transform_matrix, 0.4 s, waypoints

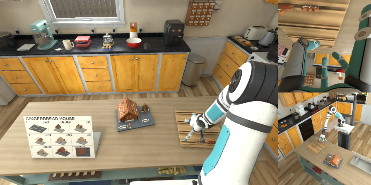R 524 -202 1024, 47 -10 -87, 74 58 34, 49, tips 0 -33 146, 113 -37 129, 19 26 146, -19 26 146, -113 -37 129. Base. Camera 25 184 1795, 73 -2 -68, -3 -100 0
matrix: -0.474 0.742 0.475 0.524 0.807 0.581 -0.102 -0.202 -0.352 0.335 -0.874 1.024; gripper: 0.049; thumb: 0.000 -0.033 0.146; index: 0.113 -0.037 0.129; middle: 0.019 0.026 0.146; ring: -0.019 0.026 0.146; little: -0.113 -0.037 0.129
base: 0.000 0.000 0.000

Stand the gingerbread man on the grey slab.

matrix: -0.114 0.847 0.519 0.466 0.983 0.172 -0.065 -0.274 -0.145 0.503 -0.852 1.008; thumb: 0.000 -0.032 0.146; middle: 0.018 0.026 0.146; little: -0.112 -0.036 0.130
